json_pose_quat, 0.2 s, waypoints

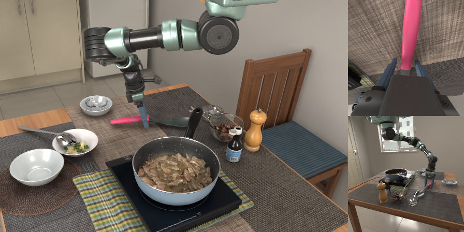R 409 9 25, -10 -24 -97, 92 -38 0, 51. Camera -597 523 757, 72 -46 -53, -50 -86 7
{"arm": {"position": [0.409, 0.009, 0.025], "rotation": [0.071, 0.825, 0.550, -0.109], "gripper": 0.051}}

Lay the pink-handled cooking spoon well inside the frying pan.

{"arm": {"position": [0.409, 0.010, 0.026], "rotation": [0.074, 0.825, 0.550, -0.105], "gripper": 0.011}}
